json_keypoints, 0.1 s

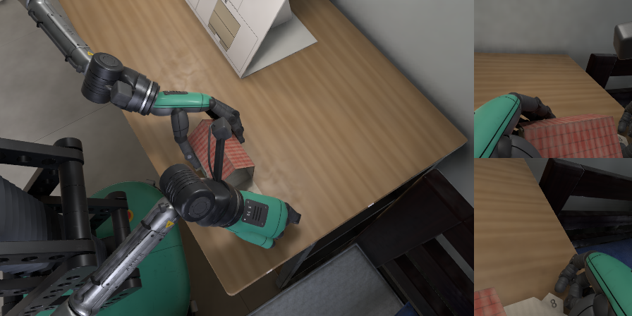R 441 -128 -1, 6 18 -98, 87 -50 -4, 19, tips 17 23 106, 17 71 107, 6 44 74, -10 40 66, -21 39 60. L 392 -1 45, 24 -69 -68, -96 -25 -9, 71, tips 16 -4 124, 22 -91 125, 4 -90 125, -12 -86 122, -27 -90 109. Base. Camera 362 -306 659, 9 41 -91, 96 -28 -3
{"right": {"points": [434.5, -149.3, 117.3, 424.4, -118.4, 0.1, 458.0, -137.7, -1.4], "thumb": [16.7, 23.4, 106.4], "index": [17.3, 70.7, 107.2], "middle": [6.1, 43.7, 74.1], "ring": [-9.8, 40.4, 66.0], "little": [-21.0, 39.1, 59.7]}, "left": {"points": [362.9, 81.3, 127.1, 347.9, -13.0, 41.3, 436.0, 10.0, 49.3], "thumb": [16.2, -4.4, 124.4], "index": [21.7, -91.3, 125.0], "middle": [4.0, -90.3, 125.3], "ring": [-12.1, -85.6, 121.8], "little": [-27.4, -89.7, 109.0]}, "base": [0.0, 0.0, 0.000]}

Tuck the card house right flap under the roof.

{"right": {"points": [434.6, -149.2, 112.0, 424.4, -118.4, -5.2, 458.2, -137.7, -6.7], "thumb": [16.9, 23.2, 107.0], "index": [17.3, 70.8, 107.2], "middle": [6.1, 43.7, 74.2], "ring": [-9.8, 40.3, 65.4], "little": [-20.7, 39.1, 59.8]}, "left": {"points": [362.6, 80.5, 123.5, 354.4, -11.7, 38.0, 428.5, 7.7, 44.5], "thumb": [14.2, -15.4, 124.4], "index": [20.8, -82.4, 125.3], "middle": [3.8, -87.8, 125.3], "ring": [-12.4, -84.9, 121.8], "little": [-27.4, -90.3, 109.2]}, "base": [-0.1, 0.0, 0.000]}
